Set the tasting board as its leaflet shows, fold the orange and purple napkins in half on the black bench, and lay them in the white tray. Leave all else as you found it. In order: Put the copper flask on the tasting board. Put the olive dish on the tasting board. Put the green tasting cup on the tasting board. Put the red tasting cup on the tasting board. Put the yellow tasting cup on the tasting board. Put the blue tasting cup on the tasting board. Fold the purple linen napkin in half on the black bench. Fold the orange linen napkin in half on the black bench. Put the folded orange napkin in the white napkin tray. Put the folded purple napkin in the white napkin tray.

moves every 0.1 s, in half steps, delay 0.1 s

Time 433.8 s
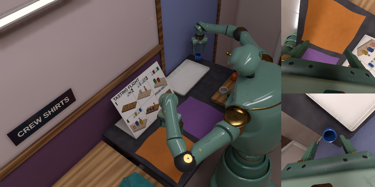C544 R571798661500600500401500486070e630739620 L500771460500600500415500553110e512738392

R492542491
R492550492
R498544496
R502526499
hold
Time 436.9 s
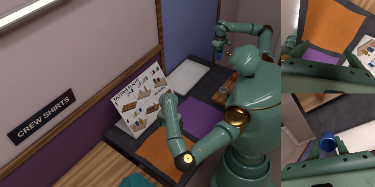C544 R597774615500600500423501436044e667736614 L500771460500600500415500553110e512738392

B486513491
B479520487
B472525483
B468530480
B465533478
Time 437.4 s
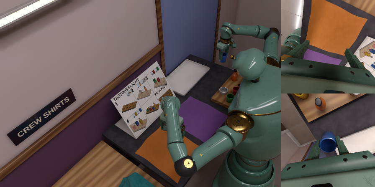C544 R603774607500600500421500438044e675736601 L502771455500600500417500556110e512738385

B463534477
B463534478
B466532479
B470528481
B474523484
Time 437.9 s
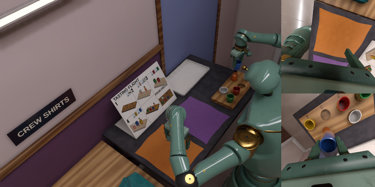C544 R621774580500600501416500445044e691736572 L507771438500600500422500563110e510738369

B480517488
B488511493
hold
hold
hold
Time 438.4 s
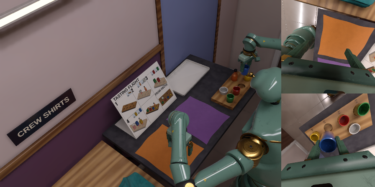C544 R628774569500600501414501449044e697736558 L509771431500600500425500566110e509738362

hold
hold
hold
hold
hold
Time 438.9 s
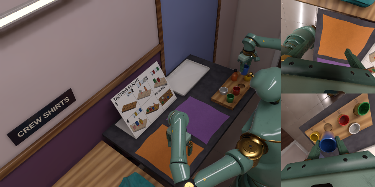C544 R628774569500600500414501448044e697736558 L508771431500600500425500566110e509738362

hold
R502514496
R503532493498498501500
R504542495
R502546499501500502500
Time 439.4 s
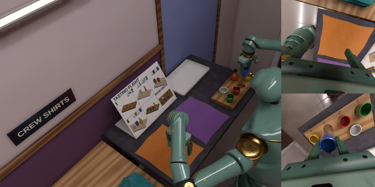C544 R628779569500600500415500448044e698737557 L508771431500600500425500566110e509738362

R500550500
R500550500
R502550499
R502548499
R500544500
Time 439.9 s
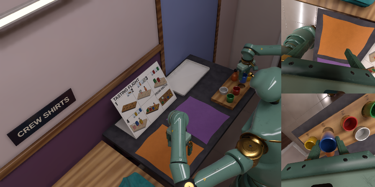C544 R628793569500600500415500448044e700740556 L509771431500600500425500566110e509738362

R500536500
R500520500
hold
R501498497
hold
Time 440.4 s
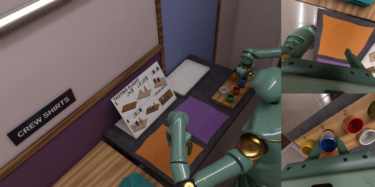C544 R628799569500600500415500448044e700741556 L509771431500600500425500566110e509738362

R500500500
R500506500
R502512499
R502516499
R500518500
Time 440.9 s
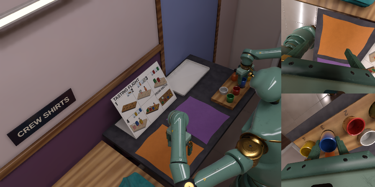C544 R628800569500600500415500448044e700741556 L508771431500600500425500566110e509738362

R500518500
R500516500
R501516497
R499514498
R500508500
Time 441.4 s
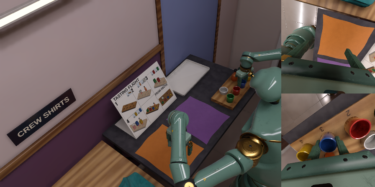C544 R628806568500600500415500448044e700742557 L509771431500600500425500566110e509738362

hold
hold
R500506500500500500519
hold
hold
hold
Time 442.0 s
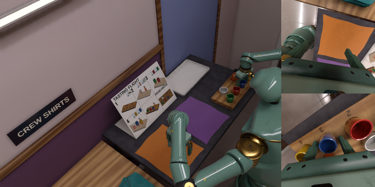C544 R628807568500600500415500448063e699742557 L508771431500600500425500566110e509738362

R502486499
R502464499
R498442494500510500500 L504502502
R491428486500530500500 L511504507
R485438476498550501500 L519508514500500500493
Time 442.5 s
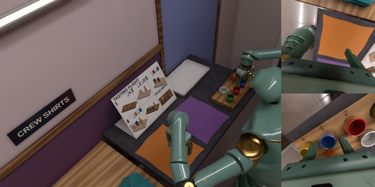C544 R628800568500600500413500450063e700741556 L509771431500600500425500566110e509738362

R480470468498568501500 L524512520
R476494463498580501497 L528514522500502500496
R475500461498582501500 L529514524
R477500460498582501500e475490513 L528514525500500500496
R475502461498582501500 L529514524
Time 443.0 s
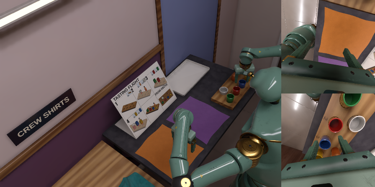C544 R623792560500600500401500511060e695740559 L515774437500600500425500566099e507739368

R475502461498582501500 L529514524502502499496
R478502462498582501500 L529514524
R477500460498582501500 L529512524500502500496
R475500461498582501497 L528512522
R476500463498582501500 L528514522500500500496
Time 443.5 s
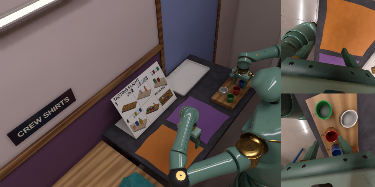C544 R616792549500600500436500576060e688739563 L523778443500600500426500567087e503740376

R476500463500582500500 L528514522
R477500460500582500500e461496513 L529514524502502499496
R475502461499582503500 L529514524
R476502463499582503500 L528514522500500500496
R476500463498582501500 L529514524500500500500
